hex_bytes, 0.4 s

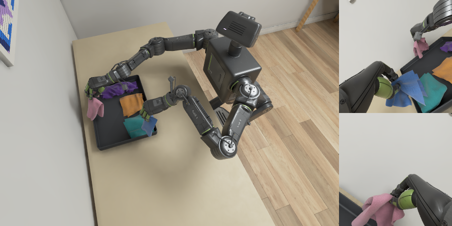R -410 884 640, -55 78 -29, -70 -62 -35, 1, tips 16 35 126, 22 50 125, 4 52 126, -12 47 122, -27 49 110. L -105 856 516, -34 94 -7, 91 34 22, 1, tips 16 -40 122, 22 -55 125, 4 -56 125, -13 -50 122, -27 -53 110. Base. Camera 1835, 0 85 52, 100 0 0

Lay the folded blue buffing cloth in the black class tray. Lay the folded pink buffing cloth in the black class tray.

7F07328A6799780899FFF800800800800800800800800800800800800800800800800800800800800800FFF800800800800800800800800800800800800800800800800800800
